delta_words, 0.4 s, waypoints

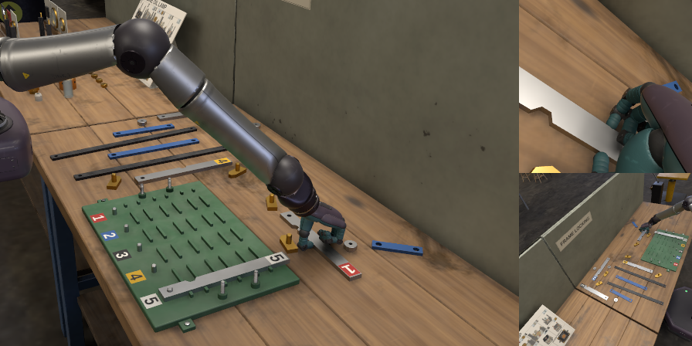R 163 706 1053, 0 100 0, 88 0 48, 15, tips 17 25 107, 18 67 108, 6 43 75, -10 40 66, -21 39 60. Base. Camera 702, 2 45 89, 100 -5 0

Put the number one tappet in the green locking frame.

R left 1 down 2 tipaway 0 close 15t502519492i502483491m500500496r500500496l501501496 B500500500
